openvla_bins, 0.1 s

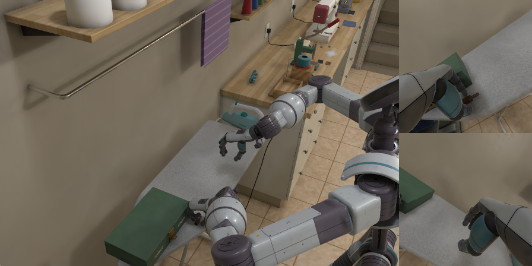R 142 101 1792, -17 74 64, -87 -42 25, 40, tips 21 28 153, 30 88 155, 6 88 155. L -7 382 1701, -11 78 61, 88 36 -30, 13, tips 21 -34 153, 23 -82 155, 9 -55 92. Base. Camera 2210, 2 -81 -59

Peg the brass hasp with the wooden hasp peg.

128 128 128 128 128 128 86 128 128 128 128 128 128 128 128 128 128 128 128 128 128 128 17 128 128 128 128 128 128 128 128 128 128 128 128
